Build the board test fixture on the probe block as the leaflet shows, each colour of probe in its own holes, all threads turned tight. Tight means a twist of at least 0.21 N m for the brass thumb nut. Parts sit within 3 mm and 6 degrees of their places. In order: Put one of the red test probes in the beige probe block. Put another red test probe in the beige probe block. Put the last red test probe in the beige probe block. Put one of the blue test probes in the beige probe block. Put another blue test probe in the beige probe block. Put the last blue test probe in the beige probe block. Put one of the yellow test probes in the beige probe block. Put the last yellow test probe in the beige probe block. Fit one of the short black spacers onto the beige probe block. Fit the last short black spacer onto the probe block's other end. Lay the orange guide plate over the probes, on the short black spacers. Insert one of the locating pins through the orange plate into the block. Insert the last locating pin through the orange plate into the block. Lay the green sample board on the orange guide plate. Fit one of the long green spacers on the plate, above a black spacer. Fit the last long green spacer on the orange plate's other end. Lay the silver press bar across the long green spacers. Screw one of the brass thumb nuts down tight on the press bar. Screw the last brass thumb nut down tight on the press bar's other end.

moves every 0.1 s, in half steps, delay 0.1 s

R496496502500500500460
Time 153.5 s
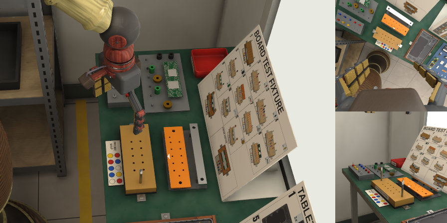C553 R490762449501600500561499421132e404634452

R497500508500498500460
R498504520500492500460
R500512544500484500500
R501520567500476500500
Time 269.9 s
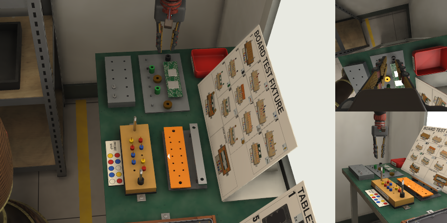C553 R523825565500600499600500493027e453697513

R507502495502508499500
R501502497500504500500
hold
hold
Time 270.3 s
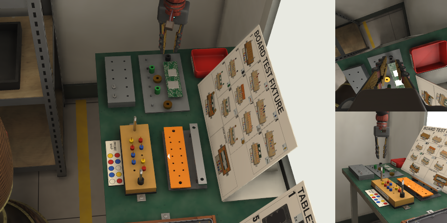C553 R525825565500600500599500486027e454698512

hold
hold
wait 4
R499500498500502500500
R499504498500506500500
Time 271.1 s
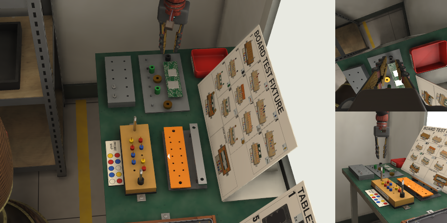C553 R525826565500600500599500486027e454698513

R498512496500512500500
R498520496502512499500
R498528496500508500500
R498530496500504500500
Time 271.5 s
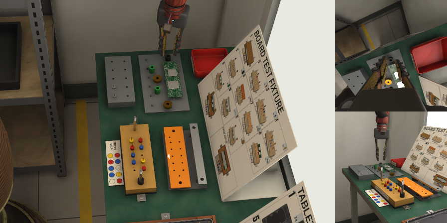C553 R525830565500600500598500479028e455702513

R497524499
R499514498
R499504498
hold
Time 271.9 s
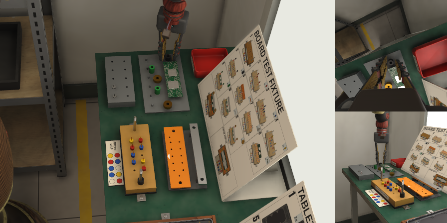C553 R525835565500600500598500478027e455705514

R499496498500500500472
hold
hold
hold
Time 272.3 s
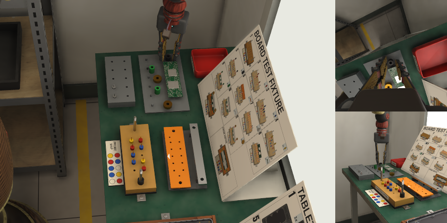C553 R525835565500600500598500478023e455705514

hold
hold
hold
hold
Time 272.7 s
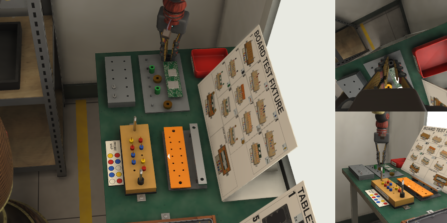C553 R525835565500600500598500478016e455705514

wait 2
R498482496
R498466496
R499440498
R498424495
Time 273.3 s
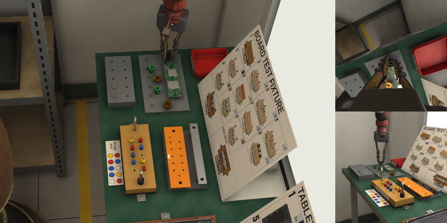C553 R525830565500600500598500478015e454700513

R492416477
R484424453
R476438430
R470452411
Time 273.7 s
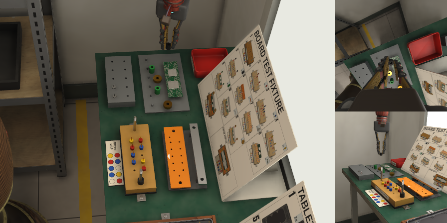C553 R523814558501600500598499478015e449684506

R467466401
R467472399
R467480399
R467484399
